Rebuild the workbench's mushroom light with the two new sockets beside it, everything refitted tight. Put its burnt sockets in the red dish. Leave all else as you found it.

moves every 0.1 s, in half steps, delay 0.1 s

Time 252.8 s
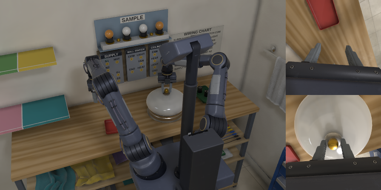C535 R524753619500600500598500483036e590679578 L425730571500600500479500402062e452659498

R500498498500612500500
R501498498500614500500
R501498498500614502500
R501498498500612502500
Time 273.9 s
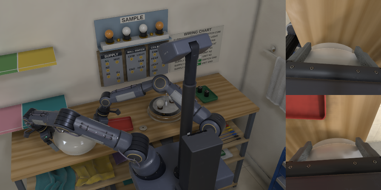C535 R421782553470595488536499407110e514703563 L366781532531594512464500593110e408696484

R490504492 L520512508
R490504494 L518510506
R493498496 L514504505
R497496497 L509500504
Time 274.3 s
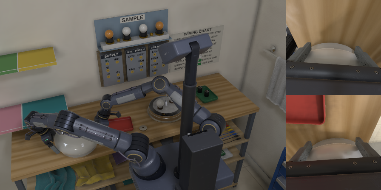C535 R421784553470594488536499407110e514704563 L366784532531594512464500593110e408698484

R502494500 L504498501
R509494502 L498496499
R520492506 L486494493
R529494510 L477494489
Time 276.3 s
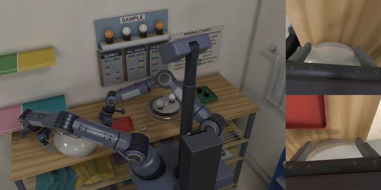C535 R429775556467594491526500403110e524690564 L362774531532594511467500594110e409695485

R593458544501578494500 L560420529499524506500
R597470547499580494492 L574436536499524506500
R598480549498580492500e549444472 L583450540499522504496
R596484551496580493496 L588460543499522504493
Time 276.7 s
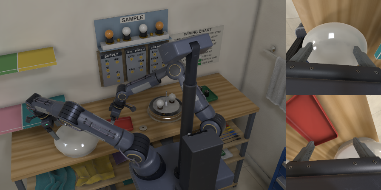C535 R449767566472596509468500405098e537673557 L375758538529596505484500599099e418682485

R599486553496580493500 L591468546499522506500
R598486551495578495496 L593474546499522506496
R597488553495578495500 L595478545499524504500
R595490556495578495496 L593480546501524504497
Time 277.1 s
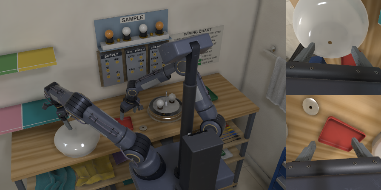C535 R470764578485597519420499440090e546666552 L395752548525597499501500600092e426674487

R595490556495580495500 L593484548501522506500
R595490556493580497496 L595486545501522506497
R593492556494580499500 L595488547501522506500
R590494559494578499496 L593490548501522504496
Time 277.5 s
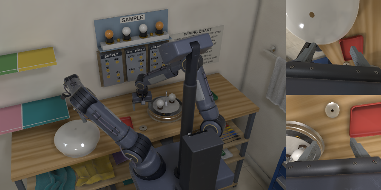C535 R491762590499598519400500497082e552662551 L416749558520598496519500598086e431670490

R588494557494578501500 L593492546501522504500e503504528
R586492558495578503496 L593494546503522505497
R588494559495578503500 L595494547503522505500
R586494562495578503496 L596494549503524505496
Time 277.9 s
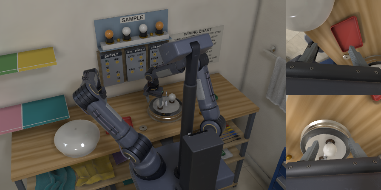C535 R510761603507599512416499554074e557662553 L436748569516599494535500594079e432670498

R583494563495578503500 L593496548503522505500
R581496565497580505497 L596496549503522505497
R579496566497578507500 L596498549503524503500
R579496566499578506496 L593498548503524503497
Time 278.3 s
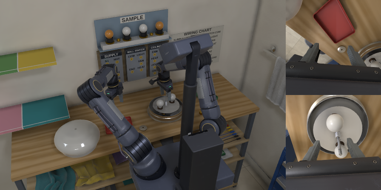C535 R527760617508600503462500592067e561664558 L456747580510599494551500586072e435673510

R578496568499578506500 L593498548503522505500
R574494571499578506496 L595500547503522505496
R573496573501578506500 L593500548505522503500
R568496572503576505497 L592500548505522503497
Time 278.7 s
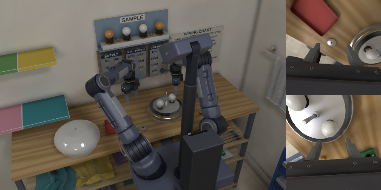C535 R544760633504600499520501598059e563668566 L477747591506600494565501576065e442676525

R563496567503570503500 L594500550505522503500
R550496554503556503500 L592502548505522503497
R528498530502532501500 L593502548505524503500
R508498508502510501500 L593502546505522503497
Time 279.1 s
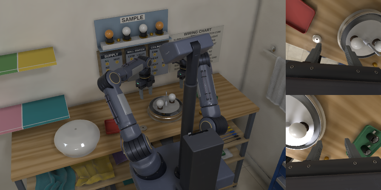C535 R556759647500600499563500577056e564674573 L497748602503600496577500563059e456681540

L579502541507520503500e561532551
L567500533507516503500
L540500519504510501500
hold
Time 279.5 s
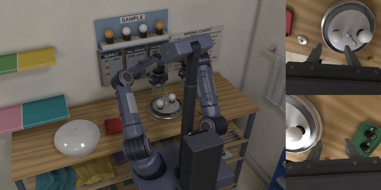C535 R557759647500600500564500577056e564674573 L514748610500600500585500552056e467686548

R499498496
L497498497
hold
hold
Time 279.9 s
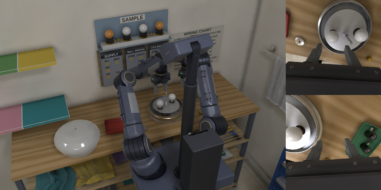C535 R557759647500600500564500577056e564674573 L515748611500600500586500552056e467686548

R497498497 L497498497
L495500497
R497498497
hold
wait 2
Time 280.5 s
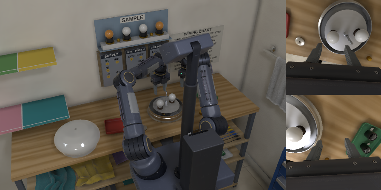C535 R556759647500600500564500577056e564674573 L514749611500600500586500552056e467686548

L499498496500532500500
L501502494500566500500
L501526496500584500500
L499550496500590500500
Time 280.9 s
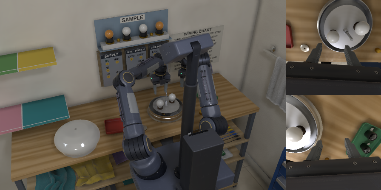C535 R556759647500600500564500577056e564674573 L514751610500600500599500513056e465688549

L498560499500586500500
L500562498500576500500
L500562498500548500500e486538518
L499556496
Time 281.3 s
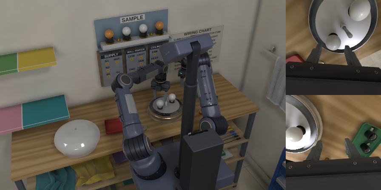C535 R556759647500600500564500577056e564674573 L514765610500600500592500461056e462696553

L499544496500502500500
L500530498500500500487
L498514499
hold
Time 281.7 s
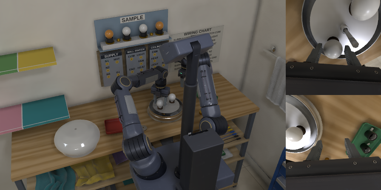C535 R556759647500600500564500577056e564674573 L514772610500600499592500460051e462699554

hold
L501498498502494500500
L501498498502466500500
L500498498500438500500
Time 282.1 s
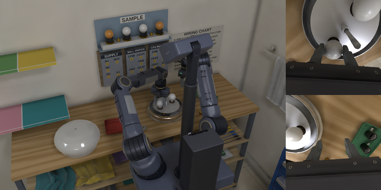C535 R556759647500600500564500577056e564674573 L514772610500600500595500470046e462698554

L500498498500424500500
L499498496500426500500
L500498498500452500500
hold
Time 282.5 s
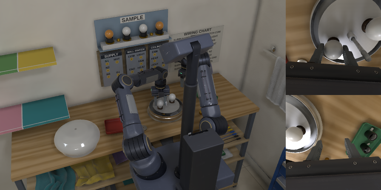C535 R556759647500600500564500577056e564674573 L514772610500600500598500518046e464695553

hold
hold
L500498498500454500500
L500498498500406500500e509488496
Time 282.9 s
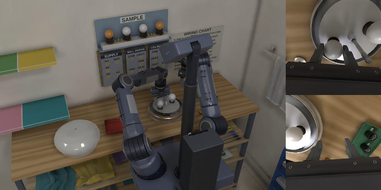C535 R556759647500600500564500577056e564674573 L514772610500600499595500532046e464695553

L500498498500386500500
L500498498500386500500
L499498496500386502500
L499498496500388502500
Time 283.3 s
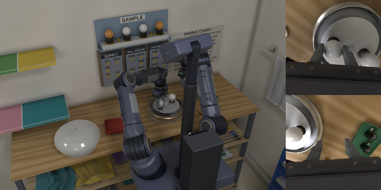C535 R556759647500600500564500577056e564674573 L514772610500600500539500592046e468690551

L499498496500386500500e517486494
L499498496500386500500
L499498496500386500500
L499498496500386500500
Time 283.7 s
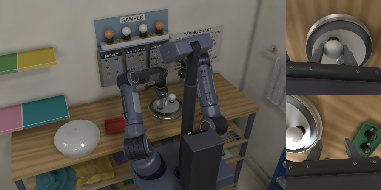C535 R556759647500600500564500577056e564674573 L514772610500600500456500590046e472686549

L499498496500386500500
L499498496500388500500
L499498496498386500500e524490496
L499498496498388500500
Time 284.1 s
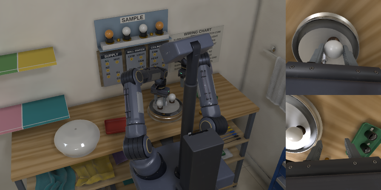C535 R556759647500600500564500577056e564673573 L514772610500600500403500525046e477683547

L499498496500386500500
L499498496500386500500
L499498496500388500500
L499498496500388500500
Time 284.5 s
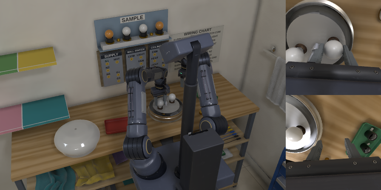C535 R556759647500600500564500577056e564673573 L514771610500600500417500444046e484680545

L501498496500386500500
L501498496500384500500
L499498496500388500500e526500496
L499498496500390500500
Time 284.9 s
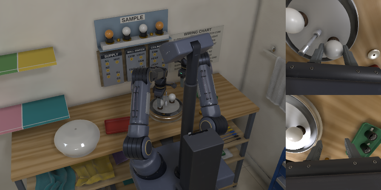C535 R556759647500600500564500577056e564674573 L514771610500600500489500401046e491678543

L499498496500388500500
L501498496500394500510
L501498496500438500500
L500498498500490500500
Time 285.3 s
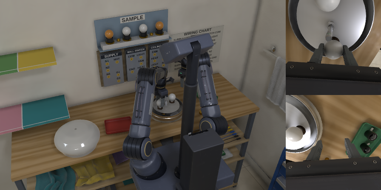C535 R556759647500600500564500577056e564674573 L514771610500600500555500416048e496678542

L500498498500550500500
L500498498500596500500
L498498499500616500500
L498498499500620500500
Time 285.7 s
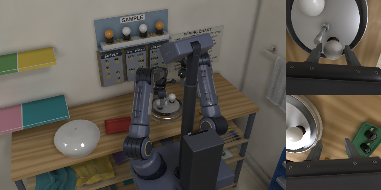C535 R556759647500600500564500577056e564674573 L514771610500600500500500400056e492678543

L499498496500620500500
L499498496500622500500
L499498496500622500500
L500500498500620500500
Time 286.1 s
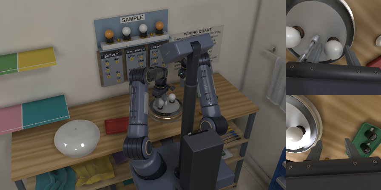C535 R556759647500600500564500577056e564674573 L514771610500600500421500438056e485680545

L500500498500620500500e462516515
L500498498500618500500
L497498497500616500500
L500500498500620500500
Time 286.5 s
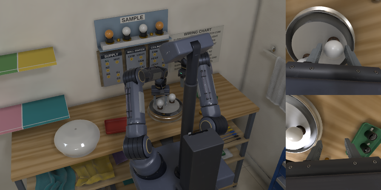C535 R556759647500600500564500577056e564673573 L514771610500600500403500522056e477683547

L500500498500620500500
L500498498500618500500
L499498496500618500500
L499498496500618500500
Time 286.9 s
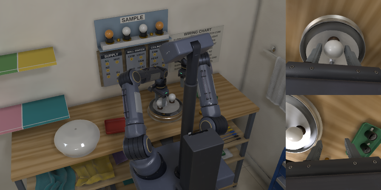C535 R556759647500600500564500577056e564673573 L514771610500600500456500590056e472686549

L499500496500620500500
L500500498500616500500e476526512
L500498498500618500500
L500498498500618500500
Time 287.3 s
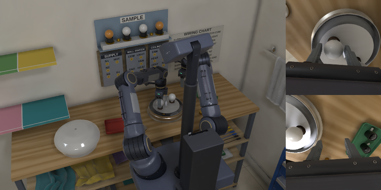C535 R556759647500600500564500577056e564673573 L514771610500600500542500591056e467691551

L500498498500620500500
L500498498500618500500
L500498498500620498500
L499500496500610498487e481526508
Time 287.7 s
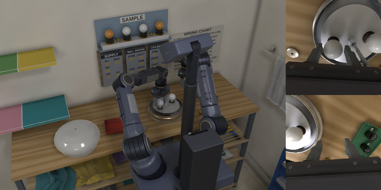C535 R556759647500600500564500577056e564673573 L514771610500600499597500524056e464695553

L499500496502568500500
hold
L500496498500500500500
L500498498
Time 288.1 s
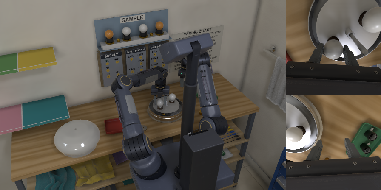C535 R556759647500600500564500577056e564674573 L514771610500600500600500494046e462697553

hold
hold
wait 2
L500498498500450500500
L500498498500400500500
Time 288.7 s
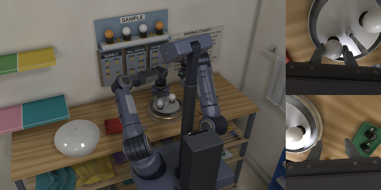C535 R556759647500600500564500577056e564674573 L514771610500600499600500509046e463696553

L500498498500380500500
L500498498500380500500
L500498498500382500500e515484494
L500498498500384502500
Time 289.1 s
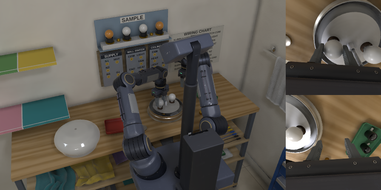C535 R556759647500600500564500577056e564674573 L514771610501600500555500583046e466691551

L500498498500382502500
L500498498500380500500
L499498496500380500500
L499498496500380500500e519486493
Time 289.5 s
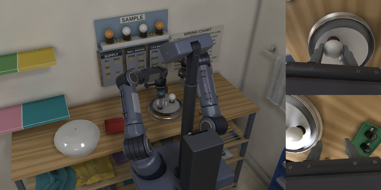C535 R556759647500600500564500577056e564674573 L514771611501600500470500596046e471687549

L499498496500380500500
L499498496500380500500
L499498496498380500500
L499498496498380500500
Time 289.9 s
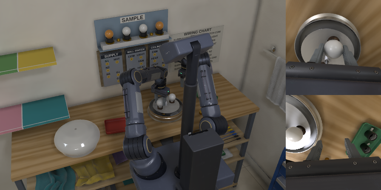C535 R556759647500600500564500577056e564674573 L514771611500600500407500536046e476683547

L499498496500382500500
L499498496500380500500
L501498496500382500500
L501498496500382500500
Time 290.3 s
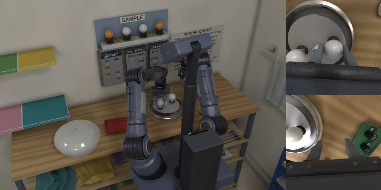C535 R556759647500600500564500577056e564674573 L514771611500600500414500449046e483680545

L501498496500384500500e525494494
L501498496500382500500
L501498496500380500500
L501498496500380500500
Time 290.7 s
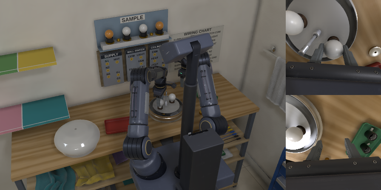C535 R556759647500600500564500577056e564673573 L514771610500600500485500401046e490678543

L501498496500382500500
L501498498500390500510
L501498498500436500500
L501498498500490500500
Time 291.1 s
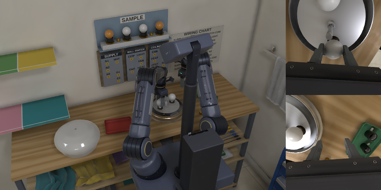C535 R556759647500600500564500577056e564674573 L514771610500600500555500416046e496678542

L501498498500552500500
L500498498500598500500
L498498499500614500500
L498498499500618500500
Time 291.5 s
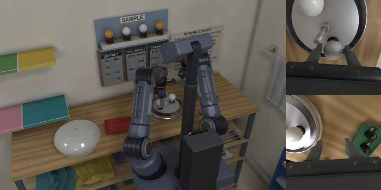C535 R556759647500600500564500577056e564674573 L514770610500600500499500400056e492678543

L497498497500618500500
L499498496500620500500e458512514
L500498498500618500500
L498498499500620500500
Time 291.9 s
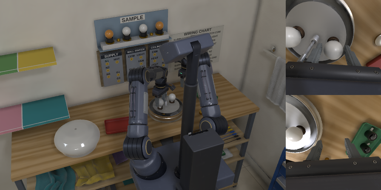C535 R556759647500600500564500577056e564674573 L514770610500600500421500439056e483680545

L499500496500618500500
L499500496500618500500
L500500498500618500500
L500498498500618500500
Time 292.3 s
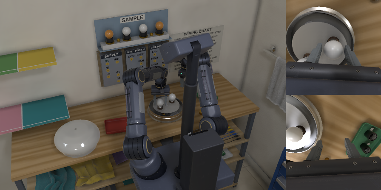C535 R556759647500600500564500577056e564673573 L514770610500600500403500523056e477682547

L500498498500620500500
L500498498500618500500
L500498498500616500500
L499498496500620500500
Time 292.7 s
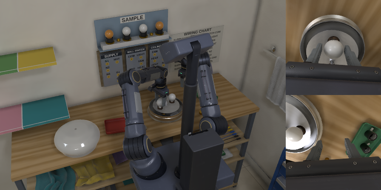C535 R556759647500600500564500577056e564673573 L514770610500600500457500590056e472686549

L499500496500618500500
L500500498500618500500e477528514
L500500498500618500500
L500498498500618500500
